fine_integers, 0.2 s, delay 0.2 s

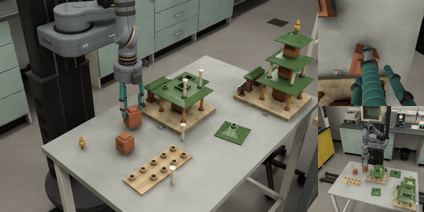R 380 -15 71, 0 -1 -100, -72 -70 1, 61. Camera 1225 -765 856, -56 60 -57, 73 68 0
38020,-1465,7051,28861,-12240,-4,6076

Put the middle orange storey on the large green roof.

38909,545,14243,29211,-11401,26,5334
